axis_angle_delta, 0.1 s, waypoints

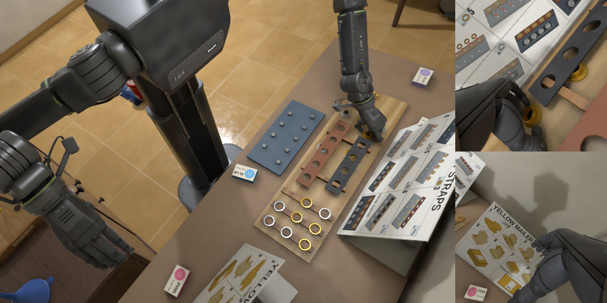R 330 -410 1195, 0 0 -100, 100 0 0, 81, tips 13 -10 103, 18 89 104, 3 90 105, -11 90 102, -24 88 86. L 494 305 787, 0 0 -100, -99 17 0, 23, tips 13 -14 90, 13 -63 91, 5 -37 62, -8 -34 55, -18 -32 50. Base. Camera 653 -321 1690, -46 28 -84, 72 67 -17

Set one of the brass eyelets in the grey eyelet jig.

right position: 0.0 -0.1 0.0; rotation: -0.09 -1.00 0.00 0.1
left position: 0.0 0.0 -0.2; gripper: 1.7; thumb: 0.1 -0.3 0.0; index: 0.1 0.5 0.0; middle: 0.0 0.0 0.0; ring: 0.0 -0.1 0.0; little: 0.1 0.0 0.0
base: 0.0 0.0 0.0
